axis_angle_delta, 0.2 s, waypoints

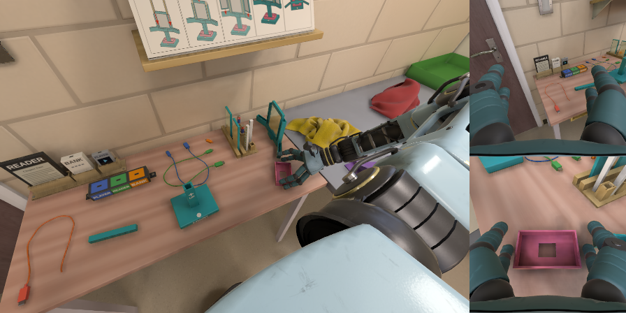R 320 -446 35, 58 59 -56, 72 -70 1, 106, tips 19 -61 131, 19 61 131, -19 61 131, -19 -61 131. L 336 424 295, 84 -54 -7, -54 -83 -16, 112, tips 19 66 131, 19 -66 131, -19 -66 131, -19 66 131. Base. Head -39 50. Camera 111 -50 593, 50 -41 -76, -63 -78 0

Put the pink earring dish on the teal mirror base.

right position: 0.1 0.2 -0.5; rotation: -0.76 0.10 -0.65 0.1; gripper: 9.5; thumb: 0.0 0.6 0.1; index: 0.0 -0.9 0.2; middle: 0.0 -0.9 0.2; ring: 0.0 0.9 0.2
left position: 0.0 0.0 0.0; rotation: -0.63 -0.78 0.08 0.1
base: 0.0 0.0 0.0
